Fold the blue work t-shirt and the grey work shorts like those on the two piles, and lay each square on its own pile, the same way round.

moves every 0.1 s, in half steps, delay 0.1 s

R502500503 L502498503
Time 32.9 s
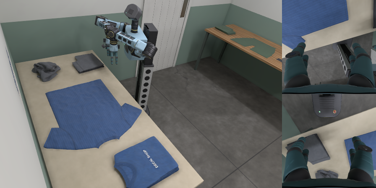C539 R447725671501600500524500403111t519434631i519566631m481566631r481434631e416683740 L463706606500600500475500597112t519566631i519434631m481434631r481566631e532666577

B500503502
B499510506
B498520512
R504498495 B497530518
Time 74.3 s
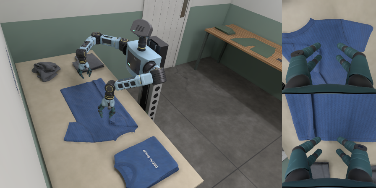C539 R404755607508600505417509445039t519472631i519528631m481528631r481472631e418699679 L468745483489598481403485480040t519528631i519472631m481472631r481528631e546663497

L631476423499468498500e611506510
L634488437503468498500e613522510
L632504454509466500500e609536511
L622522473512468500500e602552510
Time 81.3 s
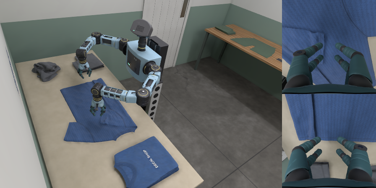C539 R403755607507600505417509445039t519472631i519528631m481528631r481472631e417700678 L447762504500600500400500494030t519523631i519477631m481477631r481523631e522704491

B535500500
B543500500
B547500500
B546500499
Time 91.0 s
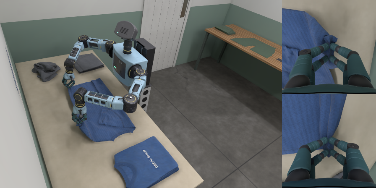C539 R372771586483598489418479446000t519491629i519506628m481508629r481493628e393705667 L423753478488599492406487468000t519509628i519494627m481492628r481508628e505701471

R521490513493500508500 L554466536499478510500
R521490513493500508500 L555474538499478510500
R521492513493500508500 L555480538499480510500
R522492515494500510500 L555484538499480510500
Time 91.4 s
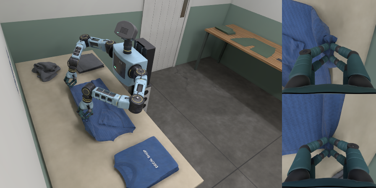C539 R374769588478596485420473447000t519491629i519507628m481508629r481493628e395704671 L431748483483598489412480457000t519509628i519494627m481493628r481508628e515700470

R524494514496500509500 L556488535499482510500
R522496515496500509500 L554490536499482507500
R520498512495500507500 L547494531499486507500
R516498512 L537496525500488504500
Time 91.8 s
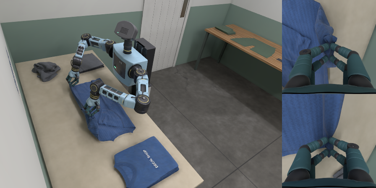C539 R378769590473595483421468448000t519491629i519507628m481508629r481493628e398704675 L440746489479597486418475449000t519509628i519494627m481493628r481508628e523700470

R511498508497500504500 L525498516
Rt500526483
hold
Ri500464470
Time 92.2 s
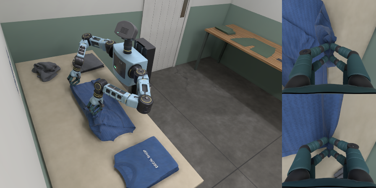C539 R379768591471594482422466448000t519491629i519507628m481508629r481493628e398704676 L443746491479597486419474447000t519509628i519494627m481493628r481508628e525700470

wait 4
R500500500
R501500497 L501500497 B499499500
R500500496 L500500496
R502498495 L501498493 B498497500
R500498491 L500498491 B497496500
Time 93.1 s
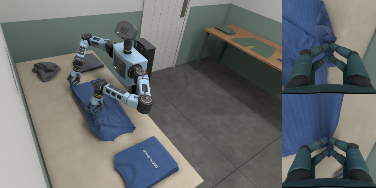C539 R379769591471594482422466448000t519491629i519507628m481508629r481493628e398704676 L443746491479597486419474447000t519509628i519494627m481493628r481508628e525700471

R500498488 L500498488 B496495500
R499498487 L500498488 B496495500
R499498482 L500500484 B495494500
R500500479 L500500479 B495493500
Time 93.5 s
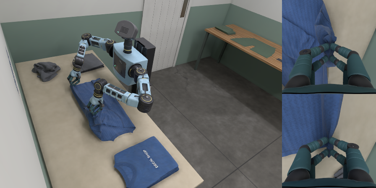C539 R379768591472594482422466448000t519491629i519507628m481508629r481493628e397705677 L443746491479597486419475447000t519509628i519494627m481493628r481508628e526700474

R499500478 L498498476 B494493500
R498500476 L498498476 B494492500
R498498471498500501500 L498498471 B493491500
R499498469e484500468 L500498470 B492490500
